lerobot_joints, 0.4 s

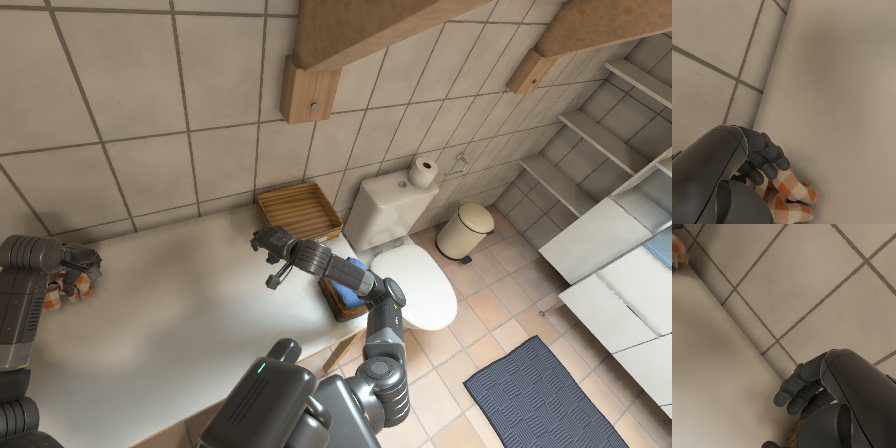R joints 53 42 -32 129 41 -90 32, 484 -168 192, 27 1 -96, 90 34 26, 32, tips 15 23 124, 21 71 126, 4 71 125, -13 72 122, -28 74 109. L joints 71 33 -42 76 57 -91 -15, 605 258 130, -10 27 -96, -77 59 24, 61, tips 14 -9 124, 22 -85 125, 3 -85 125, -13 -86 122, -28 -88 110. Torso joints 248. Base. Camera 32 69 994, 45 -46 -76, -48 -85 23
{"right_j1.pos": 52.7, "right_j2.pos": 42.2, "right_j3.pos": -32.0, "right_j4.pos": 129.2, "right_j5.pos": 41.4, "right_j6.pos": -89.7, "right_j7.pos": 32.3, "right_grip.pos": 34, "right_thumb_x.pos": 14.7, "right_thumb_y.pos": 23.1, "right_thumb_z.pos": 124.1, "right_index_x.pos": 21.0, "right_index_y.pos": 70.6, "right_index_z.pos": 125.6, "right_middle_x.pos": 3.8, "right_middle_y.pos": 70.6, "right_middle_z.pos": 125.1, "right_ring_x.pos": -12.8, "right_ring_y.pos": 71.9, "right_ring_z.pos": 122.0, "right_little_x.pos": -27.6, "right_little_y.pos": 73.6, "right_little_z.pos": 109.3, "left_j1.pos": 70.7, "left_j2.pos": 33.3, "left_j3.pos": -42.3, "left_j4.pos": 76.0, "left_j5.pos": 56.8, "left_j6.pos": -91.1, "left_j7.pos": -14.8, "left_grip.pos": 64, "left_thumb_x.pos": 14.5, "left_thumb_y.pos": -8.9, "left_thumb_z.pos": 124.2, "left_index_x.pos": 21.5, "left_index_y.pos": -85.0, "left_index_z.pos": 125.2, "left_middle_x.pos": 3.5, "left_middle_y.pos": -85.3, "left_middle_z.pos": 125.3, "left_ring_x.pos": -12.9, "left_ring_y.pos": -85.9, "left_ring_z.pos": 121.8, "left_little_x.pos": -27.6, "left_little_y.pos": -88.1, "left_little_z.pos": 109.6, "t1.pos": 248.1, "forward.pos": 0.0, "left.pos": 0.0, "turn_left.pos": 0.0}

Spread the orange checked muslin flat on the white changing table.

{"right_j1.pos": 52.7, "right_j2.pos": 42.2, "right_j3.pos": -32.0, "right_j4.pos": 129.2, "right_j5.pos": 41.4, "right_j6.pos": -89.7, "right_j7.pos": 32.3, "right_grip.pos": 33, "right_thumb_x.pos": 14.9, "right_thumb_y.pos": 23.4, "right_thumb_z.pos": 124.2, "right_index_x.pos": 21.0, "right_index_y.pos": 70.6, "right_index_z.pos": 125.6, "right_middle_x.pos": 3.8, "right_middle_y.pos": 70.7, "right_middle_z.pos": 125.1, "right_ring_x.pos": -12.7, "right_ring_y.pos": 71.9, "right_ring_z.pos": 122.0, "right_little_x.pos": -27.5, "right_little_y.pos": 73.0, "right_little_z.pos": 109.3, "left_j1.pos": 73.3, "left_j2.pos": 30.7, "left_j3.pos": -45.7, "left_j4.pos": 67.8, "left_j5.pos": 58.6, "left_j6.pos": -89.2, "left_j7.pos": -34.7, "left_grip.pos": 64, "left_thumb_x.pos": 14.5, "left_thumb_y.pos": -8.6, "left_thumb_z.pos": 124.2, "left_index_x.pos": 21.5, "left_index_y.pos": -84.8, "left_index_z.pos": 125.2, "left_middle_x.pos": 3.5, "left_middle_y.pos": -85.2, "left_middle_z.pos": 125.3, "left_ring_x.pos": -12.9, "left_ring_y.pos": -85.7, "left_ring_z.pos": 121.8, "left_little_x.pos": -27.6, "left_little_y.pos": -88.5, "left_little_z.pos": 109.6, "t1.pos": 248.1, "forward.pos": 0.0, "left.pos": 0.1, "turn_left.pos": 0.0}
